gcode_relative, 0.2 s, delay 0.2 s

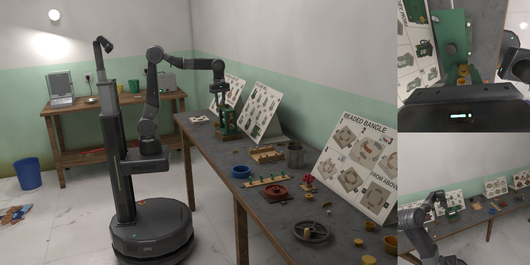R 508 -85 190, 0 0 -100, -97 -25 0, 28. Base. Camera 348 -2071 688, 1 95 -32, 100 -4 -8

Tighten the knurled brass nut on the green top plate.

G91 G1 X0.1 Y-0.1 Z0.0 A0.3 B0.2 C-21.7 S0.1
